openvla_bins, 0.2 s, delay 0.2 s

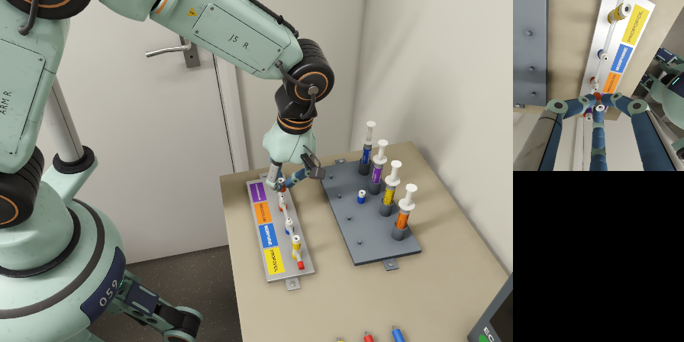R 50 20 766, -9 67 74, -99 -11 -2, 10, tips 0 -13 146, 12 7 146, -10 6 147. Base. Camera 650, -9 -71 -70

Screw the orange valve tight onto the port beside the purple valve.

129 132 133 126 124 132 0 128 128 128 128 128 128 128 128 128 128 128 128
